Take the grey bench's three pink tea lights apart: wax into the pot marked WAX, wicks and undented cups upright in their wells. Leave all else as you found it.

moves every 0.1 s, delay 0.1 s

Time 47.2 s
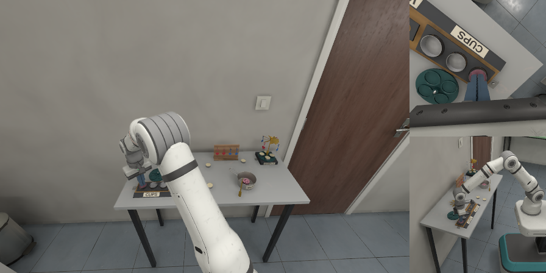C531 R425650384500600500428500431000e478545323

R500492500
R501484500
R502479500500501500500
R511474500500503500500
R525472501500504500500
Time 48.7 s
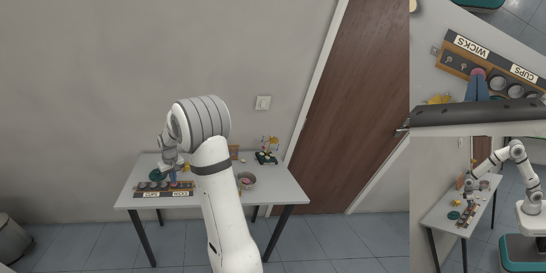C531 R464647384500600500417500444001e498534318

R501501500
hold
hold
R500503500
R500506500
R500506500
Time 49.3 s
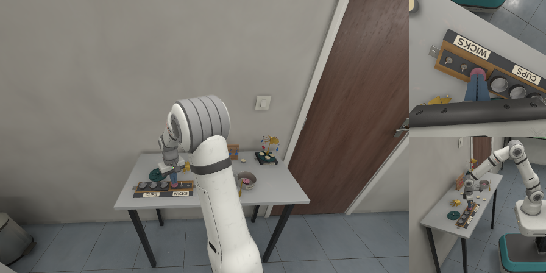C531 R464648384500600500417500444001e498534319

R500504500
R500502500
hold
hold
hold
R500500500500500500540
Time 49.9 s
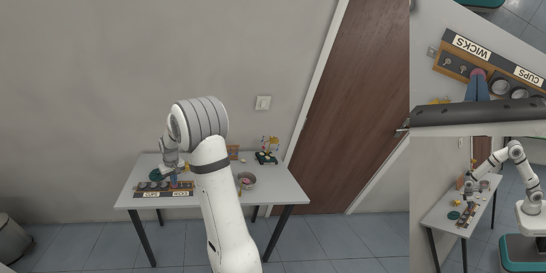C531 R464650384500600500417500444001e497535320

hold
hold
hold
hold
hold
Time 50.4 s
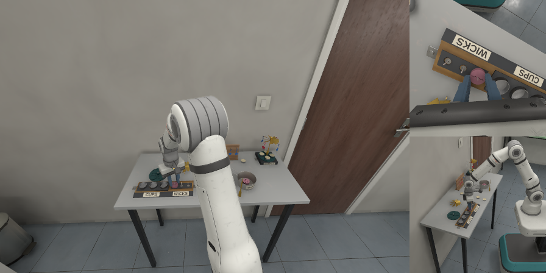C531 R464650385500600500417500444032e497535320

hold
hold
R500501499
R500505499
R500507500
R500507500
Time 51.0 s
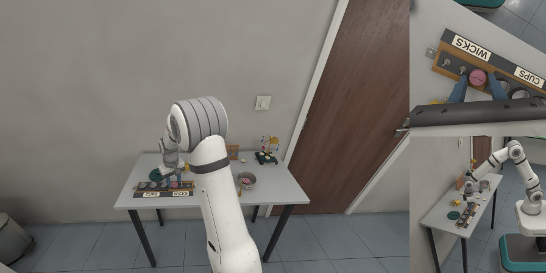C531 R464651384500600500417500444041e497535320

R500505500
hold
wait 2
R500500500500500500489
hold
hold
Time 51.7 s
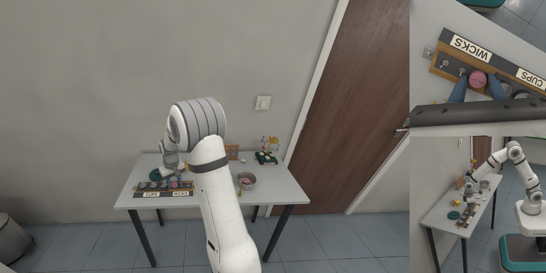C531 R464653384500600500417500444041e497536321

hold
R500498500
R500493500
R500487500
R500481500
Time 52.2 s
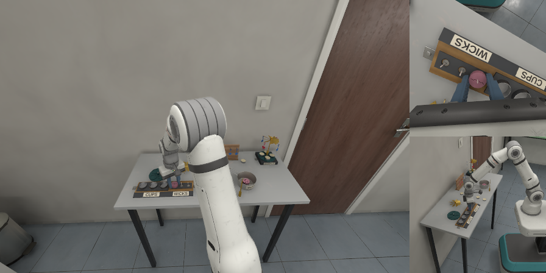C531 R464652384500600500417500444033e497535321

R503478500500501500500
R516478501500503500500
R532481502500505500500
R547486502500508500500
R555491502500509500500
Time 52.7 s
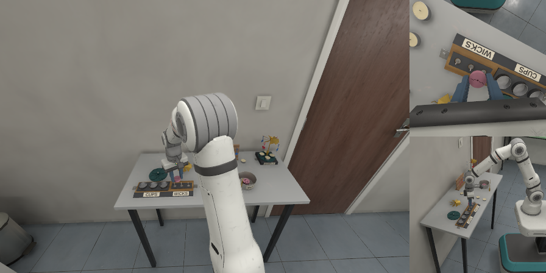C531 R470642385500600500415500448033e502532316

R558495503500510500500
R559497503500510499500
R559498503500510499500
R559498503500509499500
R559499503500509500500
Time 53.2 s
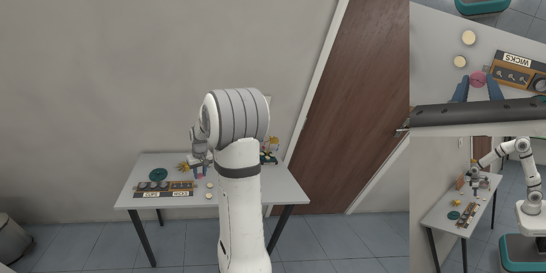C531 R499640386500600500407500463033e514528312

R558500503500510499500
R559501504500510499500
R558501504500510499500
R558501503500509500500
R557502502500509500500
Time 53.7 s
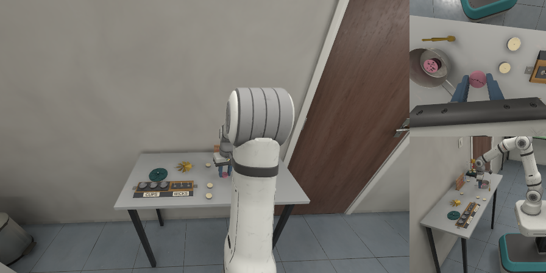C531 R529640387500600500402500479033e523528312

R550503502500508499500
R541504503500507499500
R528504502500505499500
R518505501500503499500
R508503501
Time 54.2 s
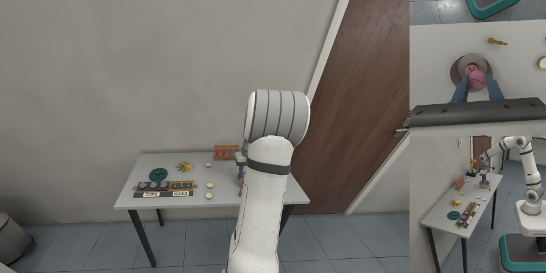C531 R552641388499600500400499492033e532530315

R503501500500501500500
hold
R500499500
R500500500
R500505500
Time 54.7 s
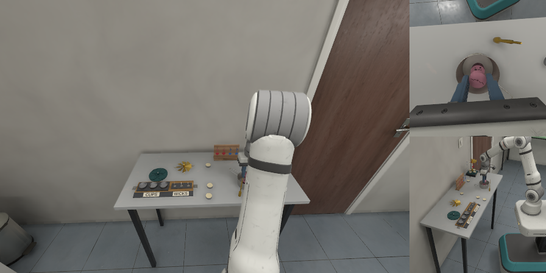C531 R554642388500600500400500494033e533530316

R500511499
R500515500
R500515500
R500513500
R500508500
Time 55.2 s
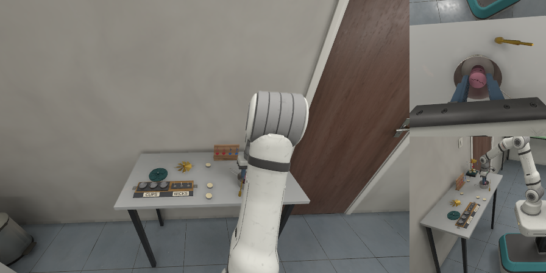C531 R554646388500600500400500494033e534532319

R500504500
hold
hold
hold
R500500500500500500504
hold
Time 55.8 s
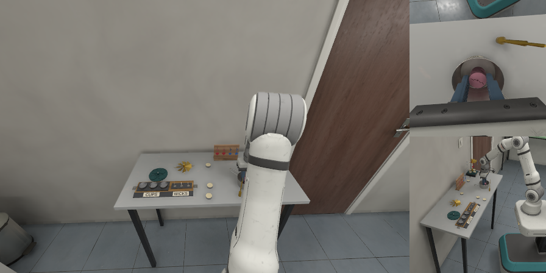C531 R554649388500600500400500494033e534532320

hold
hold
R500497500
R500491499
R500484499
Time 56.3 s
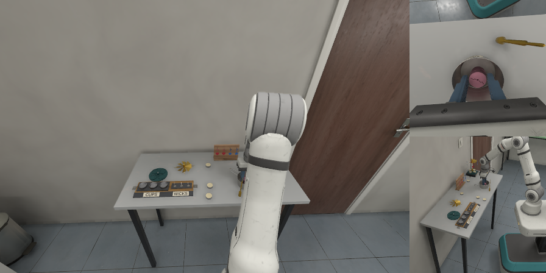C531 R554649388500600500400500494037e534532320

R500477500
R500472500
R500471500
R500475500
R500483500
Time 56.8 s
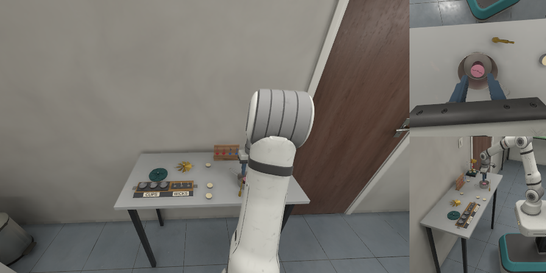C531 R554637388500600500400500494037e532529314

R500490500
hold
hold
hold
hold
